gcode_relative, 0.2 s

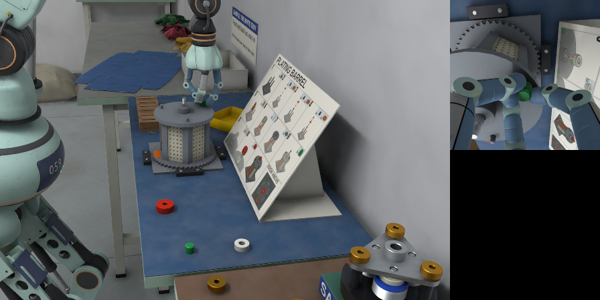R 425 107 139, 1 1 -100, 96 -28 0, 10, tips 0 -8 143, -5 16 140, -8 -13 139. Base. Camera 585 -1061 556, -8 90 -43, 99 10 3

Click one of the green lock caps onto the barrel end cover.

G91 G1 X0.2 Y0.0 Z1.5 A0.0 B0.0 C0.0 S12.1
M100 (thumb) 0.0 -8.3 3.1
M100 (index) 7.0 8.2 3.3
M100 (middle) -10.0 1.7 3.1
